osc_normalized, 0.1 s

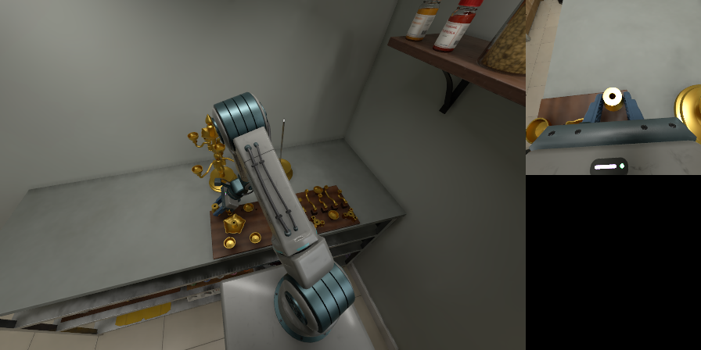R 477 219 67, 2 68 -73, 100 -3 0, 37. Base. Camera 0 132 783, 65 -16 -75, -24 -97 0

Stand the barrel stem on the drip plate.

[0.030, -0.053, 0.124, 0.005, -0.002, -0.011, 0.51, 0.000, 0.000, 0.000]
